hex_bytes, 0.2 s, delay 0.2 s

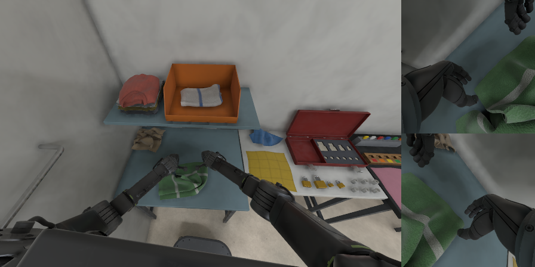R 27 768 415, 1 100 0, -23 0 97, 37, tips 13 15 105, 18 64 106, 3 64 105, -11 64 102, -24 66 92. L -138 768 397, -1 100 0, 2 1 -100, 36, tips 12 -15 104, 18 -64 105, 3 -64 105, -11 -64 102, -23 -66 92. Base. Head 7 50. Camera 1605, 0 77 64, 100 0 0

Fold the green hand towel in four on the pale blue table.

7FC80D89F8008008008B88008008008008008008008008008008008008008008007FC80289A8008008008E6800800800800800800800800800800800800800800800800800800800800
